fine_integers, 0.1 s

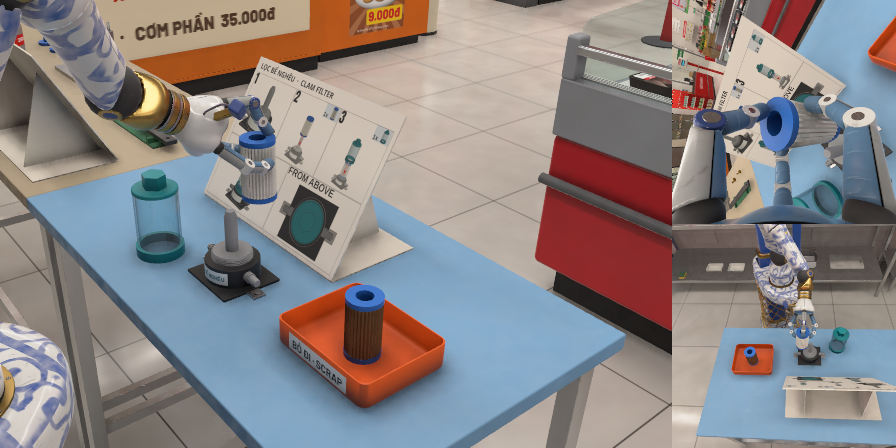R 585 -84 1045, 78 -36 -51, -47 19 -86, 49, tips 0 -27 144, 32 15 146, -32 15 146. Base. Camera -310 -701 1498, 78 41 -48, 48 -88 2
58516,-8447,104527,-12840,19674,-11414,4921,0,-2670,14361,3219,1503,14563,-3209,1539,14556,0,0,0

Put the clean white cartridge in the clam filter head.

57894,-5443,104301,-13274,19283,-11146,3430,0,-2229,14254,835,975,13763,-862,1000,13797,10,11,2
